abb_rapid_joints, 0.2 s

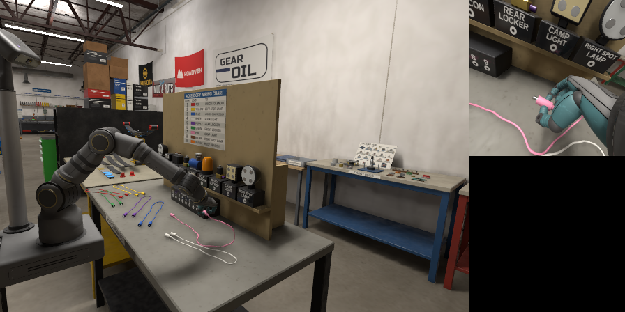R joints 43 35 5 89 52 43 -56, 533 -220 983, 7 40 -91, 98 -18 0, 3, tips 15 27 90, 15 48 91, 5 38 53. Torso joints 579. Base. Camera -10 -1034 1383, 64 76 -15, 77 -64 4
MoveAbsJ [42.5,35.0,4.7,88.9,51.6,42.6,-55.6], vmax, fine, tool0;
g_MoveTo 3.0;
Set_thumb [14.7,27.2,89.6];
Set_index [15.4,48.2,91.1];
Set_middle [5.0,37.6,53.2];
Set_torso [578.5];
Set_base [0.0,0.0,0.0];

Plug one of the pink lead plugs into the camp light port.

MoveAbsJ [42.4,34.8,4.8,89.2,51.6,42.4,-55.5], vmax, fine, tool0;
g_MoveTo 0.0;
Set_thumb [16.8,40.9,83.1];
Set_index [18.3,34.3,82.9];
Set_middle [5.0,37.7,53.2];
Set_base [-0.3,-10.6,0.0];
